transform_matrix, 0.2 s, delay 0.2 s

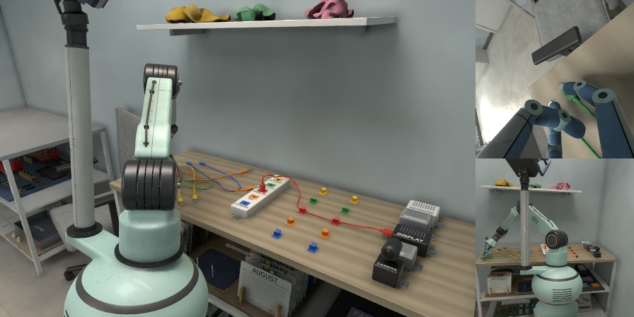R 325 573 50, -24 61 -76, 28 -71 -65, 33, tips 0 29 103, 19 11 146, -19 11 147. Base. Camera -478 -604 622, 73 57 -37, 60 -80 -3
matrix: 0.931 0.277 -0.236 0.325 0.364 -0.707 0.606 0.573 0.001 -0.650 -0.760 0.050; gripper: 0.033; thumb: 0.000 0.029 0.103; index: 0.019 0.011 0.146; middle: -0.019 0.011 0.147
base: 0.000 0.000 0.000

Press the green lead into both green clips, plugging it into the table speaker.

matrix: 0.932 0.277 -0.235 0.325 0.363 -0.706 0.608 0.573 0.002 -0.652 -0.758 0.020
